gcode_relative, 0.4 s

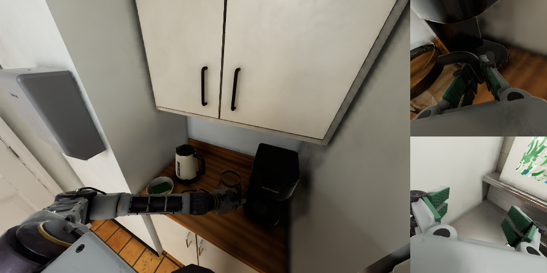R 451 -520 464, 72 60 -35, 58 -80 -17, 112. L 523 81 134, 69 -56 -47, -63 -78 1, 16. Camera 104 40 724, 76 40 -52, 46 -89 0

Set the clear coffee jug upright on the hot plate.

T2 G91 G1 X-7.8 Y-4.1 Z-0.1 A-0.1 B0.3 C-0.8 S0.2
